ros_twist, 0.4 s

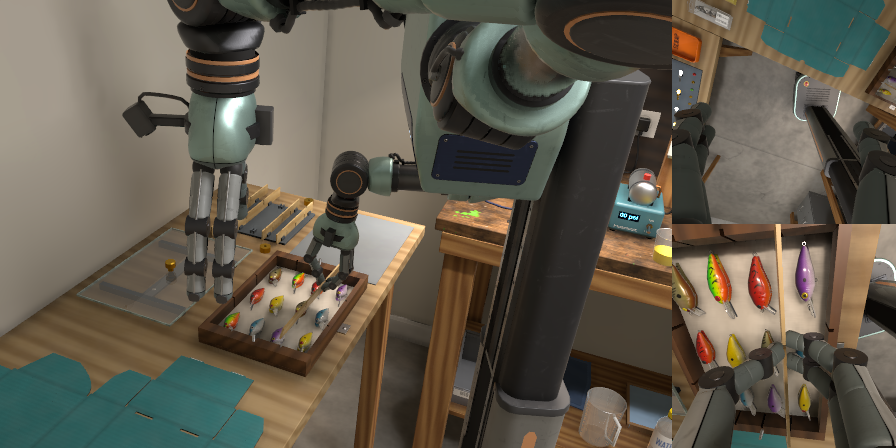R 226 -230 69, 14 -1 -99, -93 35 -14, 0, tips 0 -7 145, 12 7 146, -12 7 146. L 314 327 460, 0 0 -100, 0 -100 0, 126, tips 0 75 145, 12 -74 147, -12 -74 147. Base. Camera 212 856 763, 0 -89 -46, -100 -3 7

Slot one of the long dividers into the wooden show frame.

right_twist: {linear: {x: 0.002, y: 0.001, z: -0.019}, angular: {x: -0.02, y: 0.01, z: 0.02}}
right_gripper: {position: 0.000}
right_thumb: {thumb_x: 0.000, thumb_y: 0.000, thumb_z: 0.000}
right_index: {index_x: 0.000, index_y: 0.000, index_z: 0.000}
right_middle: {middle_x: 0.000, middle_y: 0.000, middle_z: 0.000}
left_twist: {linear: {x: 0.000, y: 0.000, z: 0.000}, angular: {x: 0.00, y: 0.00, z: 0.00}}
left_gripper: {position: 0.126}
left_thumb: {thumb_x: 0.000, thumb_y: 0.000, thumb_z: 0.000}
left_index: {index_x: 0.000, index_y: 0.000, index_z: 0.000}
left_middle: {middle_x: 0.000, middle_y: 0.000, middle_z: 0.000}
cmd_vel: {linear: {x: 0.000, y: 0.000}, angular: {z: 0.000}}
